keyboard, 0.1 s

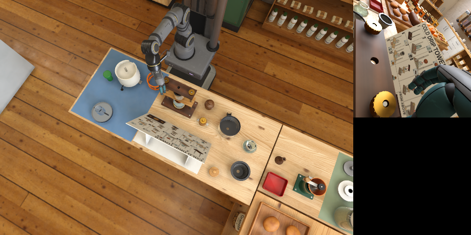R -104 1074 476, 0 100 0, 24 0 -97, 53, tips 13 7 104, 17 72 106, 3 73 105. Base. Camera 1346, -3 96 28, 100 3 0

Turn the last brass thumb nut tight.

> d4 w3 q1
